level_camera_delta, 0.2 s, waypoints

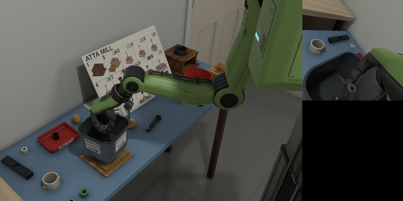R -148 713 775, 0 100 0, -99 0 12, 9, tips 15 32 124, 24 57 126, 6 56 125, -10 42 56. Base. Camera 861, 1 61 79, 100 -2 0

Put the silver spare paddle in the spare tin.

R501524500500500501491t502515495i498491497m499493496r500500500 B500500500
